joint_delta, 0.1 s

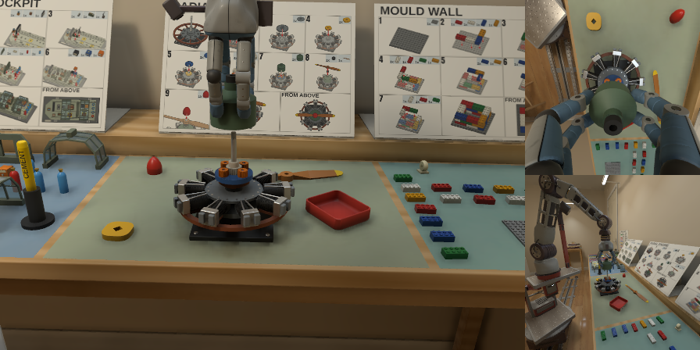R joints -25 18 112 0 49 -27, 725 207 195, 0 0 -100, 62 78 0, 50, tips 19 -33 146, 18 34 146, -18 34 146, -18 -33 146. Torso joints 393. Base. Camera 390 -319 355, 55 74 -40, 81 -59 2

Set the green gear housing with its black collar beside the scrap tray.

R506509485500506484485t500509498i500485497m500485497r500514497 B500500500
